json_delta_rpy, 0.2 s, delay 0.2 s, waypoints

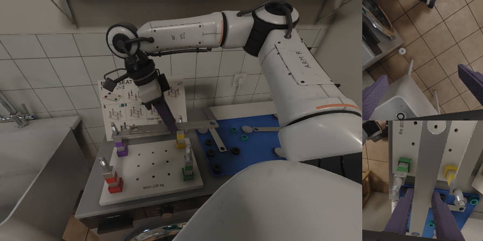R 402 -299 235, -19 -29 -94, 82 -57 2, 33. L 400 239 286, 0 0 -100, -48 88 0, 128. Base. Head -46 37. Camera 130 -62 521, 56 -57 -60, -72 -70 0

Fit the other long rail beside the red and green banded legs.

{"right": {"position": {"x": 1.2, "y": 84.8, "z": 0.0}, "rotation": {"roll": 0.8, "pitch": -0.7, "yaw": -1.0}, "grip": 0.18}, "left": {"position": {"x": -0.2, "y": 0.4, "z": -0.5}, "rotation": {"roll": -0.1, "pitch": 0.0, "yaw": 0.0}}, "head": {"pan": 0.2, "tilt": 0.0}}
